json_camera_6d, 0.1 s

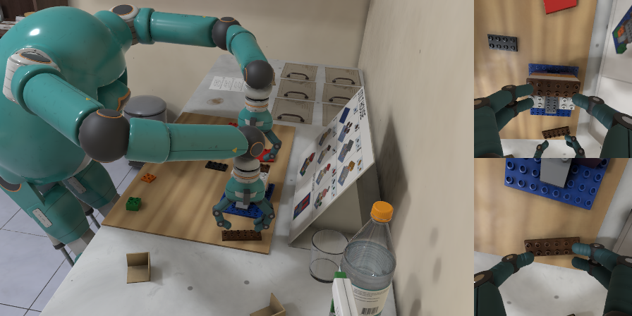R 13 166 1074, -5 85 52, 100 1 7, 53, tips 0 -36 133, 12 34 134, -12 34 134. L 43 -2 1208, -4 85 52, 97 16 -18, 55, tips 0 37 134, 12 -36 136, -12 -36 136. Base. Camera 739, 4 -85 -52
{"right": {"position": [0.013, 0.166, 1.074], "rotation": [-0.057, -0.524, 0.850, 0.997, 0.010, 0.072], "gripper": 0.053, "thumb": [0.000, -0.036, 0.133], "index": [0.012, 0.034, 0.134], "middle": [-0.012, 0.034, 0.134]}, "left": {"position": [0.043, -0.002, 1.208], "rotation": [0.238, -0.496, 0.835, 0.970, 0.160, -0.181], "gripper": 0.055, "thumb": [0.000, 0.037, 0.134], "index": [0.012, -0.036, 0.136], "middle": [-0.012, -0.036, 0.136]}, "base": [0.000, 0.000, 0.000]}

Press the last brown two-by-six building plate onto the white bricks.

{"right": {"position": [0.014, 0.176, 1.079], "rotation": [-0.057, -0.524, 0.850, 0.997, 0.010, 0.073], "gripper": 0.053, "thumb": [0.000, -0.036, 0.133], "index": [0.012, 0.035, 0.134], "middle": [-0.012, 0.035, 0.133]}, "left": {"position": [0.043, -0.002, 1.209], "rotation": [0.237, -0.496, 0.835, 0.970, 0.160, -0.181], "gripper": 0.056, "thumb": [0.000, 0.037, 0.134], "index": [0.012, -0.036, 0.135], "middle": [-0.012, -0.036, 0.136]}, "base": [0.000, 0.000, 0.000]}
